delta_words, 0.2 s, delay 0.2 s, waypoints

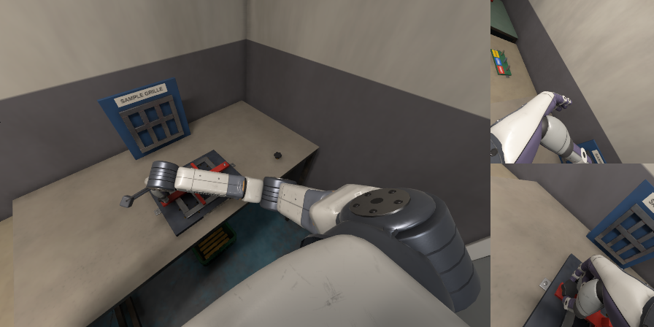R -304 578 359, -1 100 -1, -72 0 69, 15, tips 14 26 124, 15 68 125, 6 45 63, -10 43 56, -22 42 50. L -459 182 231, -10 10 99, 97 -20 12, 96, tips 15 12 123, 21 -106 124, 4 -106 125, -13 -107 122, -28 -104 102. Base. Head -37 48. Camera 644, 0 74 67, 100 0 0

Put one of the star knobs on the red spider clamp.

R up 1 cw 15 close 15t503517496i502484496m500500500r500500500l501499501 L left 1 B500500500 E501500
